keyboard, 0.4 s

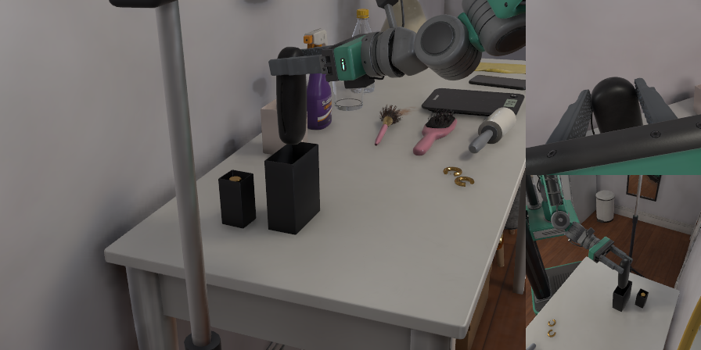R 27 272 1091, -80 17 57, 58 0 82, 57. Camera 547, -2 39 92, 100 5 0

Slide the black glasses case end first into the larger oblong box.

> a1 f13 x17
